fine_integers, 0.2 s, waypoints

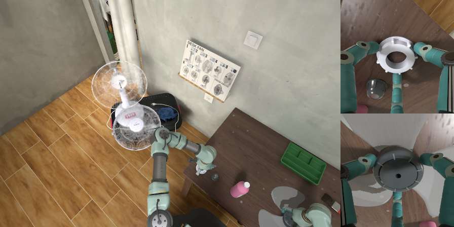R 533 -297 757, 0 0 -100, -76 64 0, 77, tips 0 -46 147, 42 25 147, -39 23 147. L 449 245 737, 0 0 -100, 42 91 0, 65, tips 0 39 147, 35 -21 147, -35 -21 147. Base. Camera 37 161 1949, 41 35 -84, 65 -76 0
53293,-29713,75687,-13232,28452,-11,7690,0,-4557,14690,4184,2457,14658,-3917,2268,14661,44887,24507,73694,6704,30658,16,6454,0,3900,14729,3528,-2066,14712,-3531,-2070,14699,0,0,0

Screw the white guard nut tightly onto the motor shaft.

53271,-29692,75695,-13235,28450,-6,5853,0,-1257,13590,-16,-43,12858,183,-132,12761,44869,24503,73694,6705,30656,13,4783,0,2500,14229,1727,-966,14112,-1731,-970,14099,1,2,-2
